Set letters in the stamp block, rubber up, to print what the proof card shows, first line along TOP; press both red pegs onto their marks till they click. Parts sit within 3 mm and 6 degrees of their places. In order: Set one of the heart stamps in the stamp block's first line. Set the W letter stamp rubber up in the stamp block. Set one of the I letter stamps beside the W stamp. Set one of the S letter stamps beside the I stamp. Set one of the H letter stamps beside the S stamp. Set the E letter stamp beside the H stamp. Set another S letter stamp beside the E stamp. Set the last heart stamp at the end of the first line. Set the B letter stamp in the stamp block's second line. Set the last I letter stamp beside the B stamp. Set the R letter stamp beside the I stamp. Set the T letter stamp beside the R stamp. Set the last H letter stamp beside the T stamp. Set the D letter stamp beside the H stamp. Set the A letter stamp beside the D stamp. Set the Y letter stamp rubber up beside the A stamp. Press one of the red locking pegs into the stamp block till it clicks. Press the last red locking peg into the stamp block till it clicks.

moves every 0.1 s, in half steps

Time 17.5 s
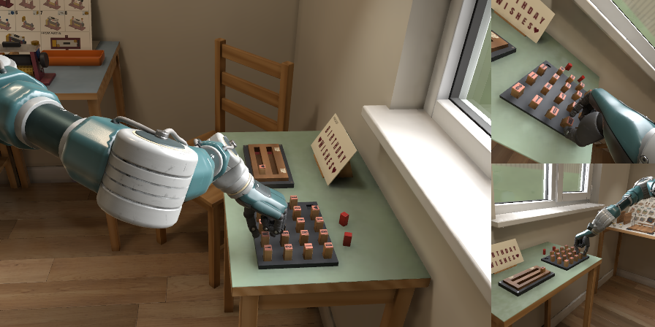C532 R519656437500600500600500509010t515529625i515565625m507543574r490541566l479539560e477571362

hold
hold
Rt500504500i500498500
Rt500506500i500496500
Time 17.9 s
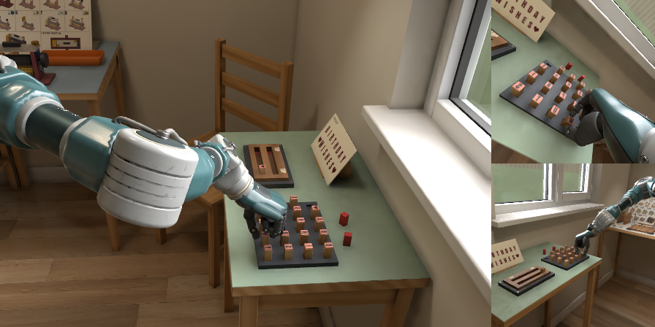C532 R519656437500600500600500508008t515531625i516564625m507543574r490541566l479539560e477571362

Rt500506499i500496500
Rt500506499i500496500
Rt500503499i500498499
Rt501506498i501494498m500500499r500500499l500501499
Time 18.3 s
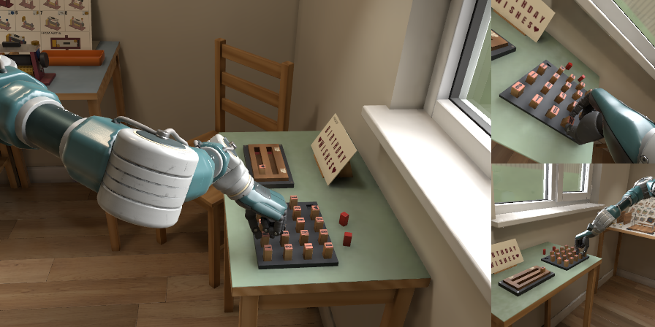C532 R519656437500600500600500508004t515534624i515562625m507543574r490541566l479539560e477571362

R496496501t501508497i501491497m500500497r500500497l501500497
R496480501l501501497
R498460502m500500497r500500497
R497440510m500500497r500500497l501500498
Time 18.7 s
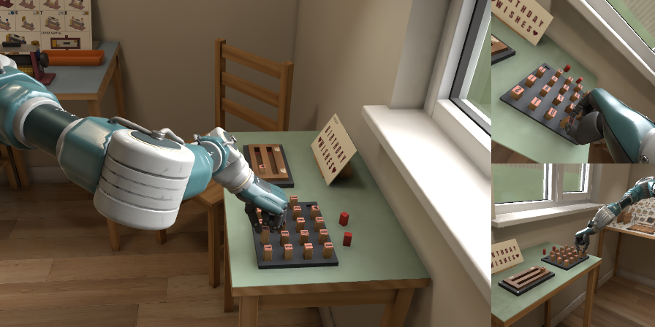C532 R518651437500600500600500508003t515535624i515561625m507544570r490541562l479540556e476570361

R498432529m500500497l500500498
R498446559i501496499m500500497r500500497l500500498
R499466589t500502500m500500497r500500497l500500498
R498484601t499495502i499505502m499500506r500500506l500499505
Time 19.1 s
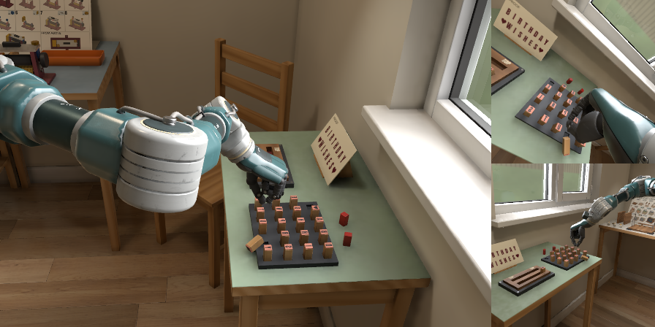C532 R518641450500600500600500509000t516541622i517555623m507544567r490540559l479540554e480569367

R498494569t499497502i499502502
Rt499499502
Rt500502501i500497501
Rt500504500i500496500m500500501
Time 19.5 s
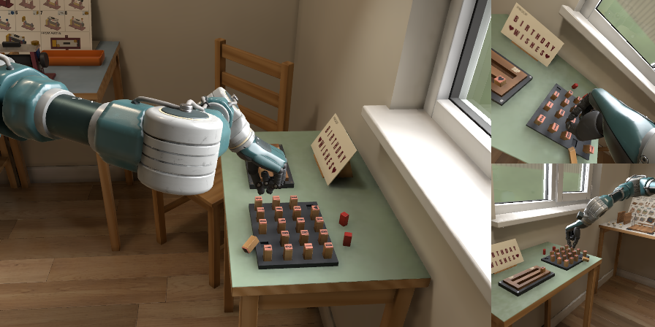C532 R518641456500600500600500508000t515539624i516556626m506543574r490540566l479539560e484569375

Rt501504500i501495500
Rt501503499i501496499
R495498497502502498500r500500499
R490496487503504495500t500497499i500502499
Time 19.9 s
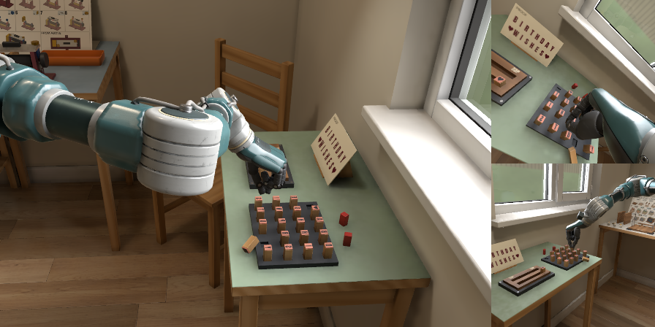C532 R518641456501600501600499508000t515541624i517553626m506543574r490540566l479539560e484569375

R482494476509510493500t500491500i499509500r499500500
R477494467516516488500t499488500i498511500
R472496462522520483500
R470500460522522483500t500495500
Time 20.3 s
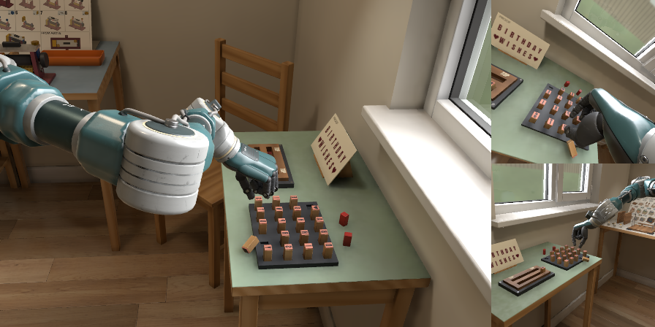C532 R514640449511599512599490496009t514530624i515563625m506544574r490540566l479539560e480570367

R471500464522524483500
R473500468524524482500
R475500469524524482500i500501500
R475502467524522482500
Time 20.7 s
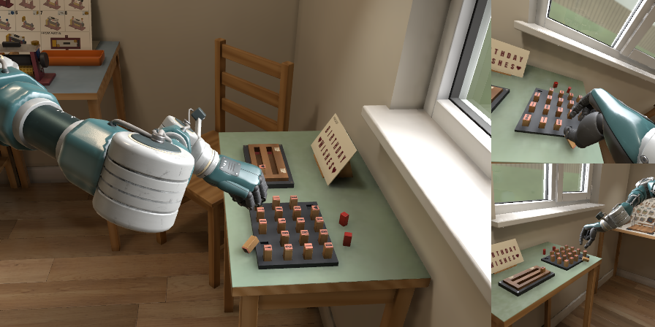C532 R510640443526593524595480477010t515529624i515564625m506544575r490540566l479539560e476571361

R475504469521522481500
R475510469521524481500
R478514473524524482500
R480522475524524482500
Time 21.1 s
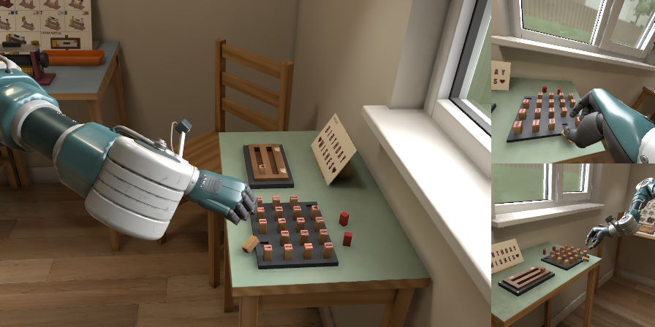C532 R507642437542584533587473458010t515529624i515564625m506544575r490540566l479539560e475573359

R482526476524524482500
R487534482522524483500
R490536489520520483500
R494530499516514488500e505544518
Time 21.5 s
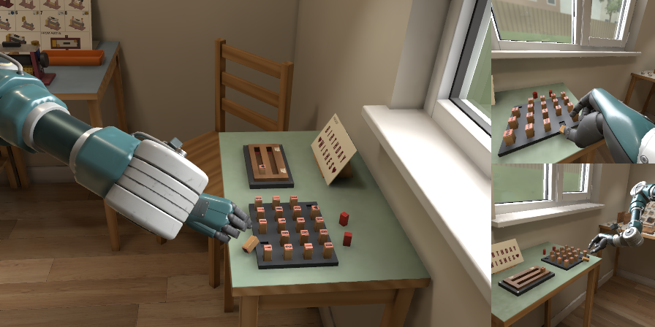C532 R505648434557573538576470442010t515529624i515564625m506544575r490540566l479539560e478578366

R494522501511510492500e487550496
R497518496507510495500e478552485
R498518498507508495500e478548487
R498518498507508495500e478546489
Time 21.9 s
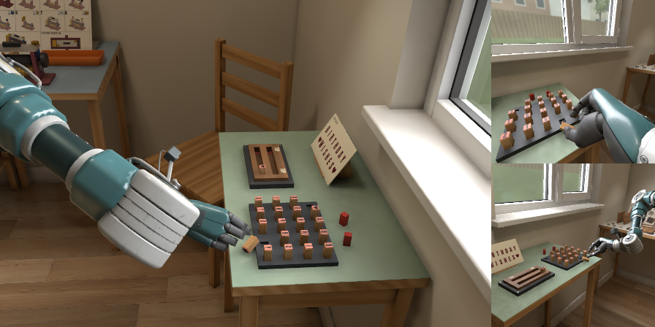C532 R506652434562568538571471436010t515529624i515564625m506544575r490540566l479539560e475588364

R497520496507508495500e478542491
R499526496505506495500e483534496
R499526496e488524498
R500516500
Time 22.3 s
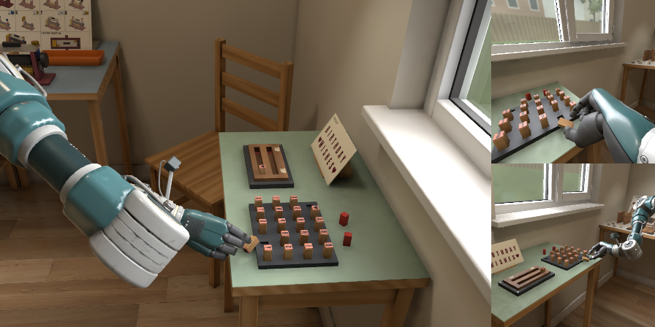C532 R506657433565566538568471433010t515529624i515564625m506544575r490540566l479539560e472595363

hold
R498498500
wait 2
R500504500
R504510499
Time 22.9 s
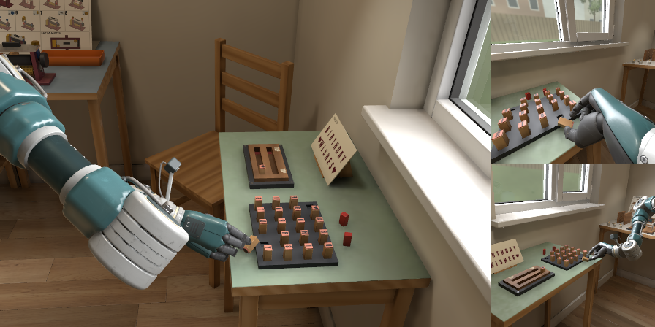C532 R506657433565566538568471433010t515529624i515564625m506544575r490540566l479539560e472596363

R506514499498500498500
R506516501
R506516501
R506514499
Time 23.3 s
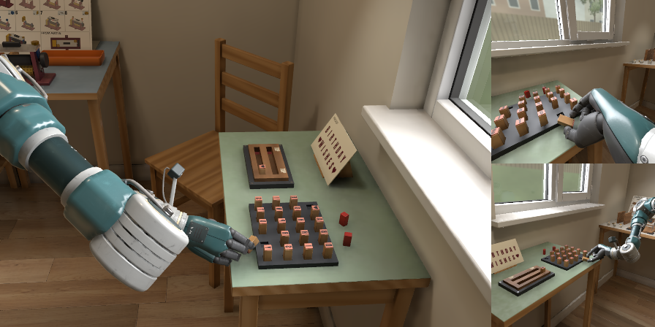C532 R508661433566566537568470433010t515529624i515564625m506544575r490540566l479539560e472598364

R502508500
hold
hold
Ri500499500e495502493
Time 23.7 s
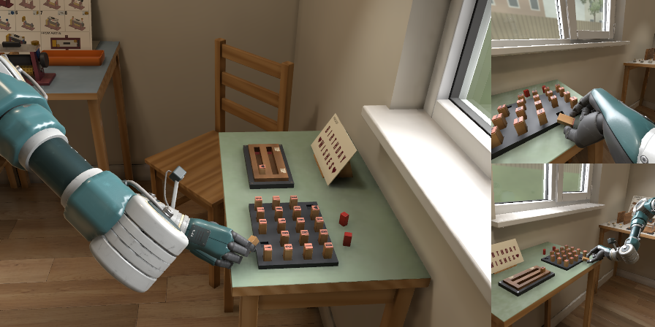C532 R509662433566566537568470433010t515529624i515564625m506544575r490540566l479539560e471598364

Rt500504500i500495500
hold
Ri501495500
Rt500499500i500498500
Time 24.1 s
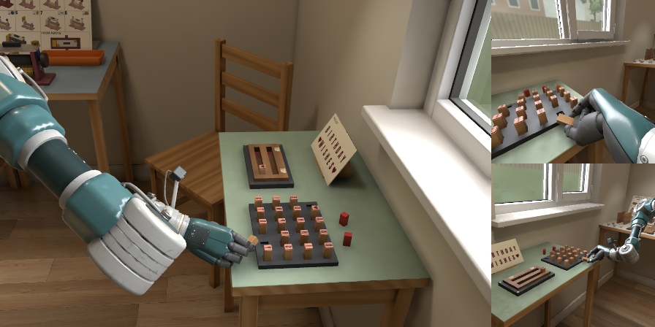C532 R509662433565566538568470433006t515532624i516561626m506543574r490540566l479539560e471599364

Rt500503499i501495498m500500499r501500499l500500499
Rt501508498i501492497m500500497r501500497l501500497
R498486500498498500500r500500497
R498470500496498501500t501509498m500500497r500500497l501501497
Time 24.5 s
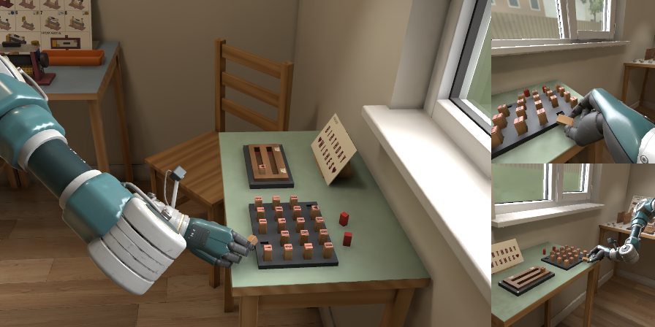C532 R509661433565566538568470434004t515532624i516559625m506544572r490540563l479539557e471599364

R499454504486494502500m500500497r500500497l501501497
R499450508474490502500m500500497r500500497
R501452518466486503500m500500497r500500497l500500498
R500460528464486503500
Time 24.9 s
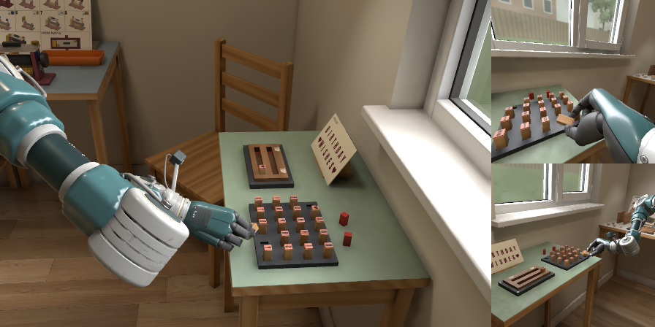C532 R509652435562572531573462443004t515532624i516559625m506544569r490540560l479540554e472594363

R499472536464486503500m500500497r500501497l500500498
R496482539466486503500
R497488539466484501500m500500497l500501498
R498492541464484503500m500500497r499501499
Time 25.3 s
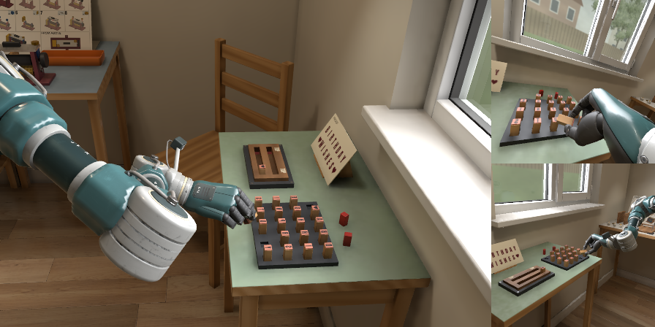C532 R509649442558580518579452462004t515532624i516559625m506544566r491541557l479540552e474596367

R497496539464486503500
R497496539464486503500
R497498537464486503500m500501499r500501499l500501499
R497498537466486503500
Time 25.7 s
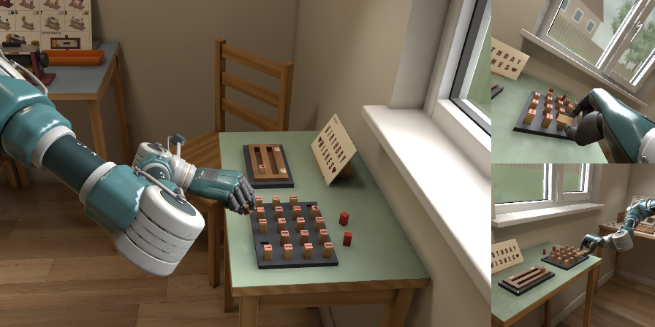C532 R508648449554584502583447483004t515532624i516559625m506544563r490542557l478541551e476601374

R497498537466484503500
R497498537464484503500
R497498537464486503500e514506540
R495498537464486501500e516504540
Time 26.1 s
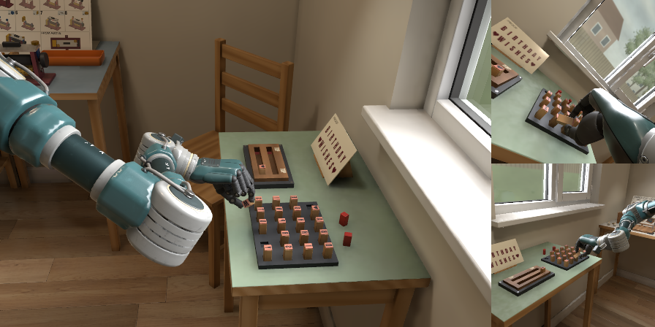C532 R508648456553584486585448505005t515532624i516559625m506545563r490542556l478542551e479604382

R497500535464484501500
R495502535464484503500
R497500535466486503500
R497498537466486503500
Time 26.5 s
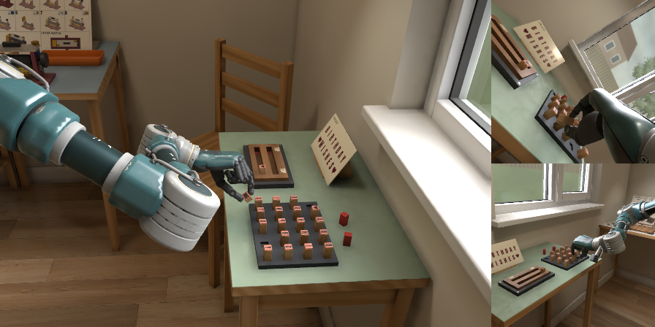C532 R508648462553580471584453526005t515532624i516559625m506545563r490542556l478542551e481605391

R497500537464486503500
R495500537464486503500
R495500537466486503500
R495500537466486503500
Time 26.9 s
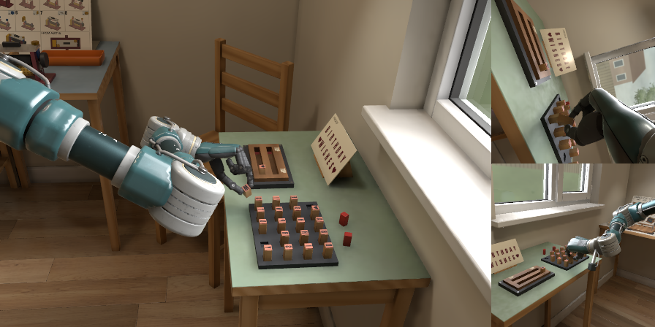C532 R508648470555572457582464545005t515532624i516559625m506545563r490542556l478542551e482606401

R495502537464486503500
R496502539464484503500
R496506541464484503500
R494510543466486505500e502496554
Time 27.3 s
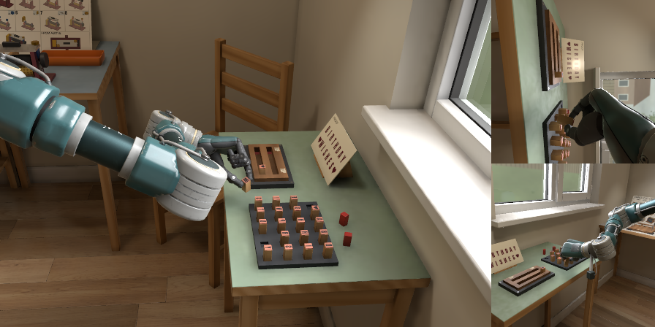C532 R508649477558561446577480560005t515532624i516559625m506545563r490542556l478542551e483606411

R494518541466486503500e500496555
R495528537466486503500
R495536523472488502500
R495536511484492502500
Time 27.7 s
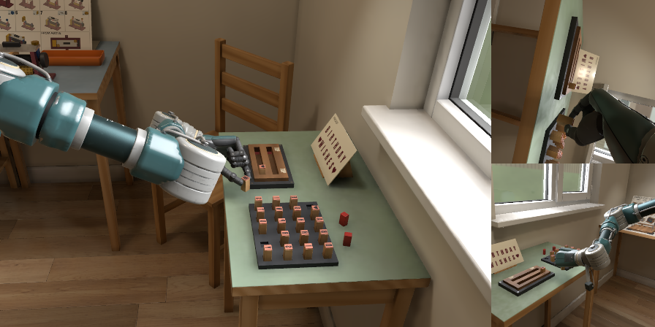C532 R507654484562549439572497570005t515532624i516559625m506545563r490542556l478542551e482607421

R496524501492496501500
R498510498
hold
hold
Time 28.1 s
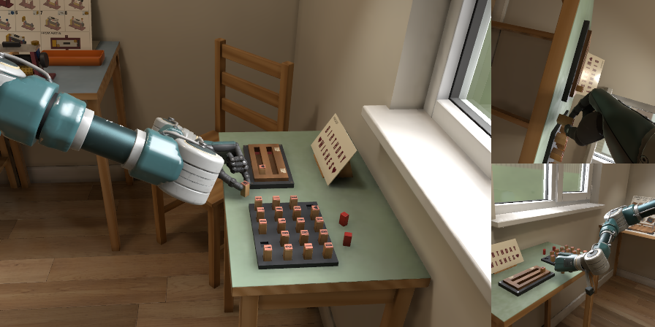C532 R507657484563547438570500571005t515532624i516559625m506545563r490542556l478542551e481608422

hold
R498500500
R498504500
R498506500
R496506501
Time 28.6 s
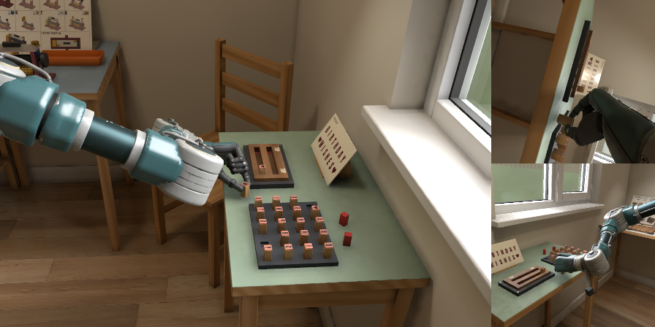C532 R507658484563547438570500571005t515532624i516559625m506545563r490542556l478542551e481608422

R496506501
R498506500
hold
R498502500
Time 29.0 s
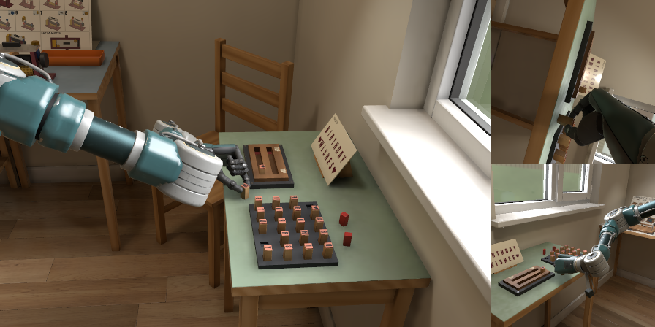C532 R507659484563547438570499571005t515532624i516559625m506545563r490542556l478542551e480609422

R498498500
hold
hold
hold
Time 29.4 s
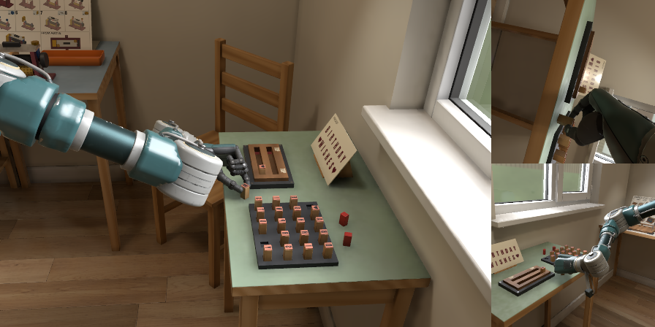C532 R507659484563547438570500571005t515532624i516559625m506545563r490542556l478542551e480609422

hold
Rt503508498i501494499r500501500
R498498498t501505499i500497499
Rt500501500i500499500r500499500
Rt499499500i500500499r500499500
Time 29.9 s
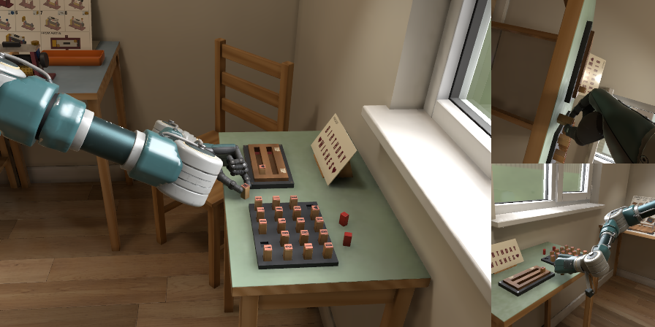C532 R507659484563547438570500571005t516532624i516560625m506545563r490543556l478542551e481609422

Rt499498500i500501500
Rt500497500i500502500
Ri500502500
Rt500499500i500502500m500500501r500500501l500500501
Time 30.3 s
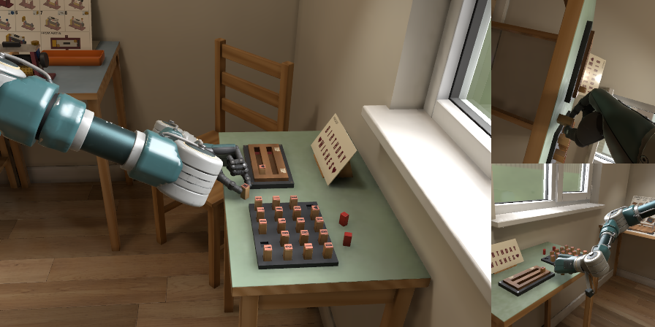C532 R507659484563547438570500571010t515529624i516562625m506545563r490542556l478542551e481609422

Ri500502500m500498504r500499504l501498503
R498492500m500497505r500499503l500499504
R498478500t500499500i500502500m500500505r500499506l501498504
R498466500502502500500i499501500m500500504l500499505
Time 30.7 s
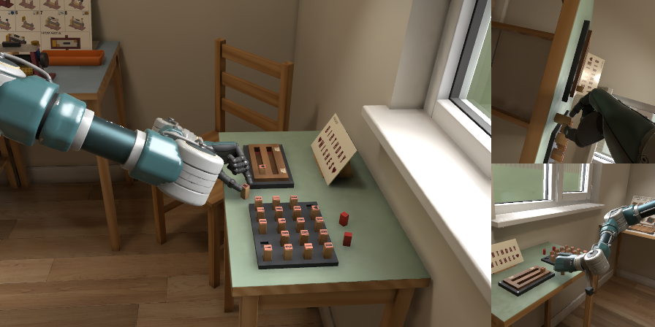C532 R507656484563547438570499571010t515529624i516565625m506543568r490541562l479539555e481608422

R498468500506506501500m500500503r500500504
R498476500510512501500m500500502r500500502
R500484500516522500500m500500502r500500502l501500502
R500488500522526501500m500500502
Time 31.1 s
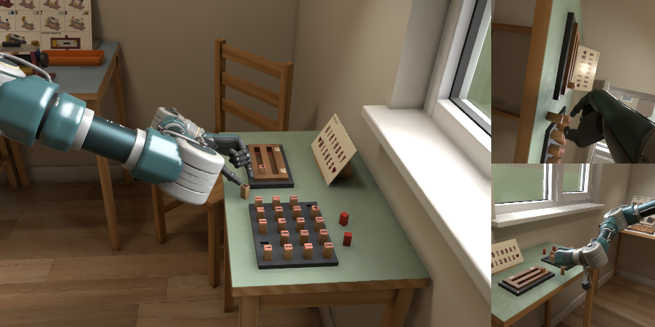C532 R507652484556553436578494563011t515528624i515565625m506543571r490541565l479539559e481608422

R500490500526528500500m500500502r500500502
R502492500526530500500m500500502
R502492500525530503500
R500492500525530503500m500501502e506486513
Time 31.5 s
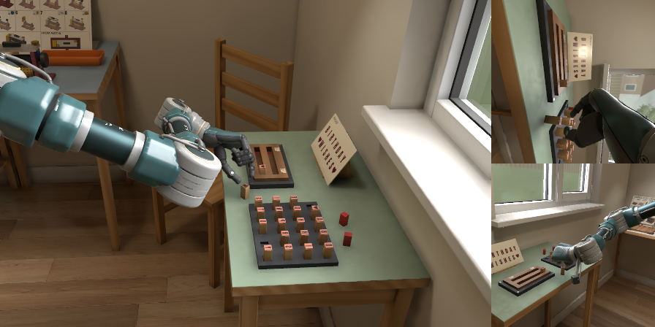C532 R507651484542566437589485543011t515528624i515565625m507543573r490541566l479539560e480610423

R500492500526528500500e525446521
R502490498526530500500e532426524
R503490495524530501500e525436517
R501492496525530503500e514460510
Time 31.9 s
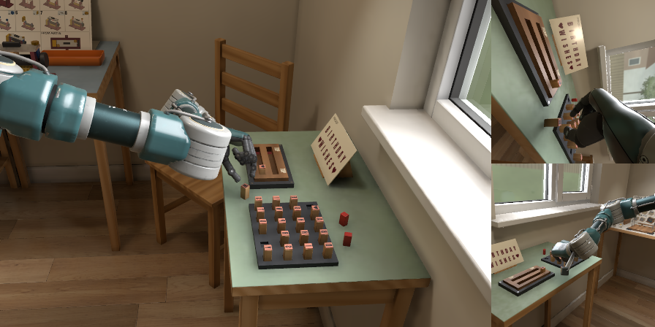C532 R508650484529576443596479521011t515528624i515565625m507544574r490541566l479539560e484599427

R501492496527530502500e510472503
R501492494527530502500e508480497
R501494494526530500500e505486495
R501496494526530500500
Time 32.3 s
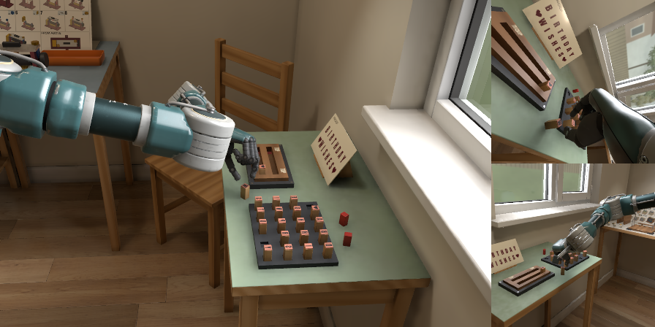C532 R508650483517587453598478496011t515528624i515565625m507544574r490541566l479539560e486594427

R501498494527530502500e504496487
R501500494527530502500
R501498496526530500500
R499502494525530503500
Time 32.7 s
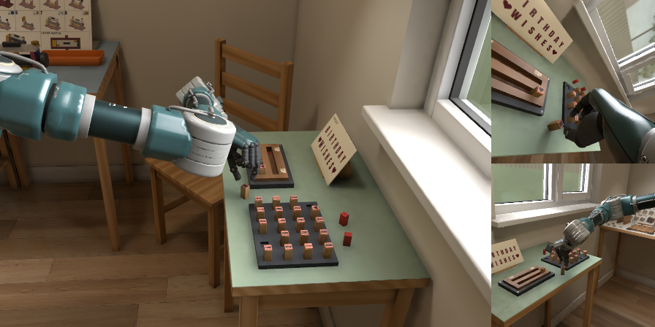C532 R508650482508594468594482472011t515528624i515565625m507544574r490541566l479539560e486595424

R501500494525528503500
R499502494526528500500e501502482
R499502496526528500500e504492483
R497504496524530501500
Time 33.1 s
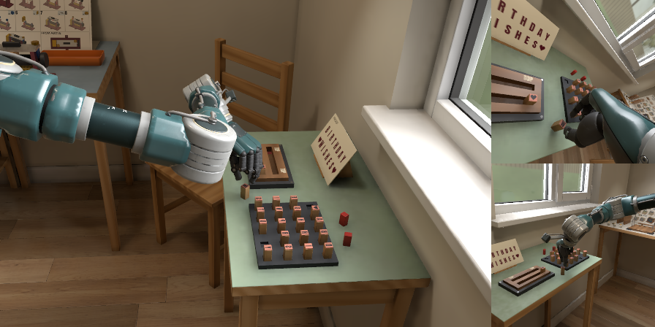C532 R508651482502599484587490451011t515528624i515565625m507544574r490541566l479539560e487595421

R499504496525530503500e501502482
R497506496523526503500
R497506496518520501500
R498508498512512500500
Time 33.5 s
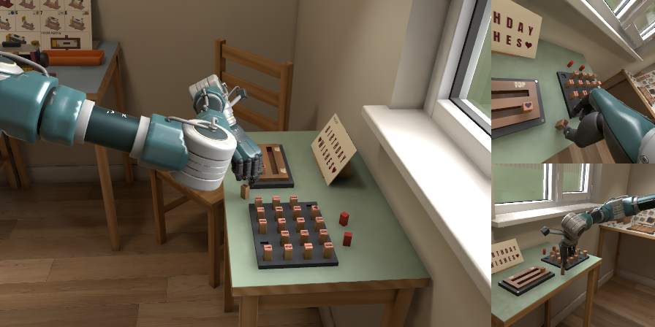C532 R508653482500600499577500437011t515528624i515565625m507544574r490541566l479539560e487597417

R498504500506506499500
hold
hold
R496508501500502500500e500514502
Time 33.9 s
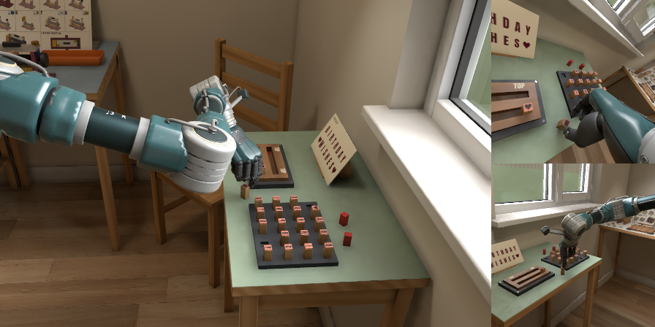C532 R508653482500600500576500435011t515528624i515565625m507544574r490541566l479539560e487597417

R494518501500504500500e499518504
R494522501
R496518501
R496512499
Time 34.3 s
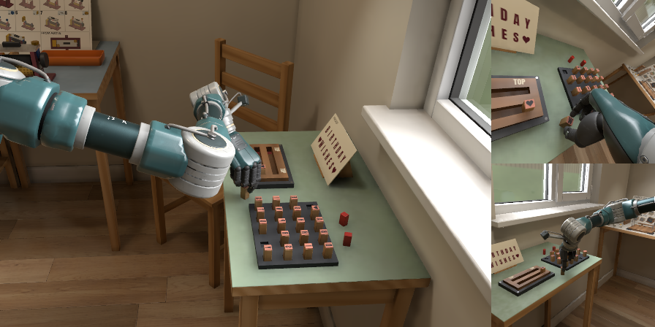C532 R508657482499600500575501434011t515528624i515565625m507544574r490541566l479539560e486600417

R498504498
hold
hold
Rt500505500i501495500
hold
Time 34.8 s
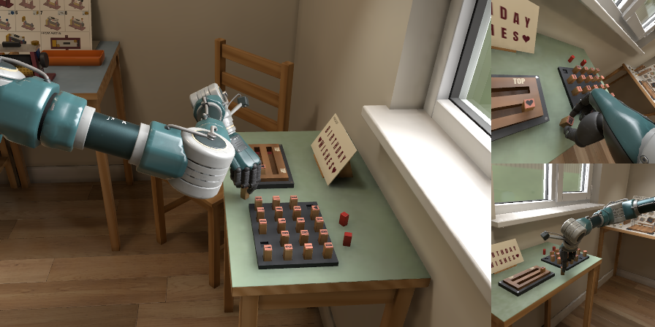C532 R508658482500600500575501434008t515531624i515563626m507544574r490541566l479539560e486600417

Ri501495500
Rt500504500i500495500
Rt500503499i500496499r500500499
Rt501507498i501493497m500500497r500500497l500500498
R498490500t501508497i502492497
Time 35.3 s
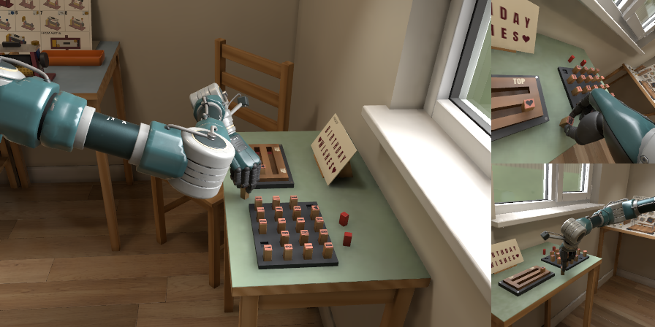C532 R508658482500600500575501434004t515533624i516560625m507544574r490541565l479539559e486600417

R498474500t501510497i502491497m500500497r500500497l501500497e506482501
R498452502500496498500i501492498m500500497r500500497e512464500
R497432505500486498500m500500497l501501497e520440495
R494430513500476500500t501508498m500500497r500500497e518440495
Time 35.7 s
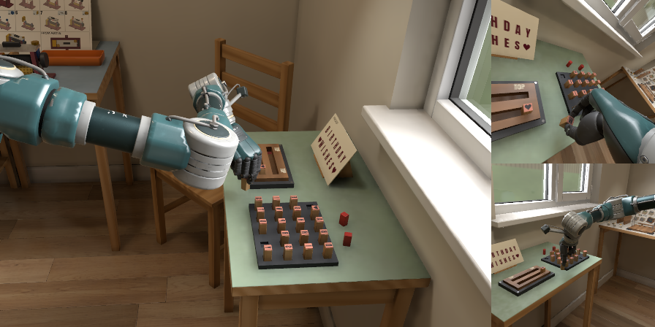C532 R508649483500600500578500437004t515533624i516560626m507544570r490540562l480539556e488594417

R489442524498468502500e512454500
R487466538498464502500i501491497m500500497r500500497l500500498e505474509
R493486550500462500500
R503496552500460500500
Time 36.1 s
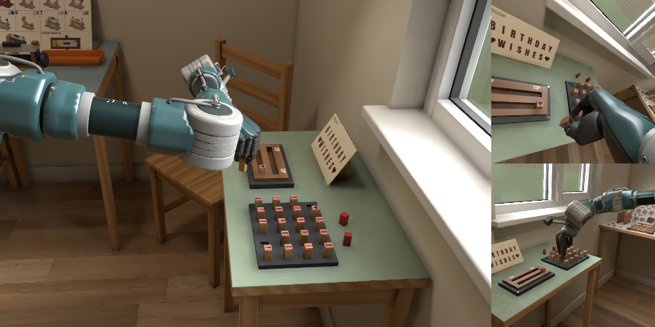C532 R506641489499600500590501457004t515533624i516559625m507544566r491540559l479540553e490587419

R513500549500460500500m500500497r499501498l500501498
R521498546502460500500
R525498545502460500500
R531498544502460500500m500501499r500501499l500501499
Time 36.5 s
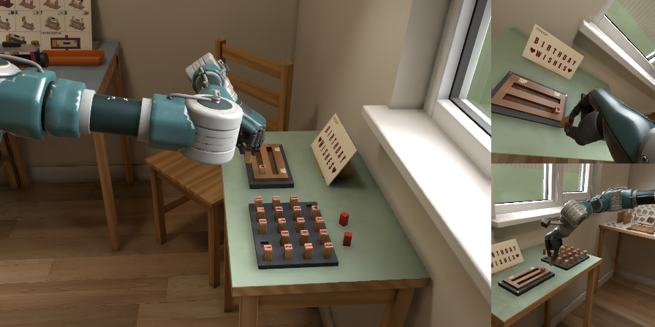C532 R511641499499600500599501484004t515533624i516559625m507544564r490541557l479541551e490586421

R535502545502462500500
R534514538502466500500
R528530526502472500500
R520538511500482500500
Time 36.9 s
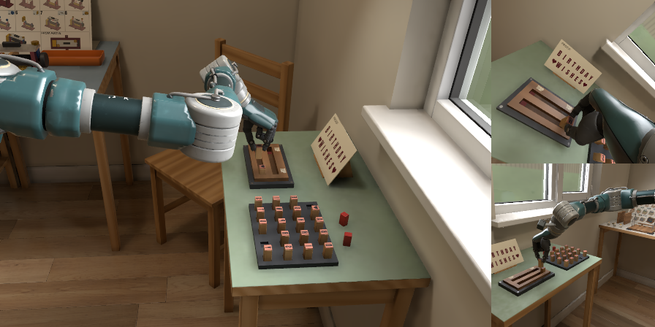C532 R518644507498600500600502509004t515533624i516559625m507545563r490542556l478542551e490586422

R508536501
R499524496
R497512496
hold
